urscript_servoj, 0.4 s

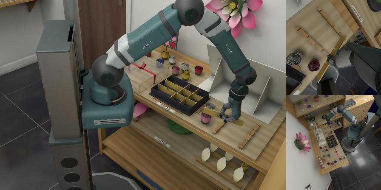R joints 4 43 97 48 45, 534 2 107, -50 46 -74, 44 -59 -67, 0, tips 36 56 113, 20 46 121, 5 33 87. Torso joints 636. Base. Camera 38 -822 859, 15 79 -59, 99 -15 5
servoj([0.0694, 0.7451, 1.6888, 0.8397, 0.7814])
rq_move(255)
set_thumb([0.036, 0.056, 0.113])
set_index([0.020, 0.046, 0.121])
set_middle([0.005, 0.033, 0.087])
set_torso([0.636])
set_base([0.000, 0.000, 0.0000])

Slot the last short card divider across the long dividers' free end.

servoj([-0.1005, 0.6989, 1.7820, 0.7893, 0.6286])
set_thumb([0.030, 0.055, 0.115])
set_middle([0.005, 0.034, 0.087])
set_base([0.000, 0.000, -0.0006])
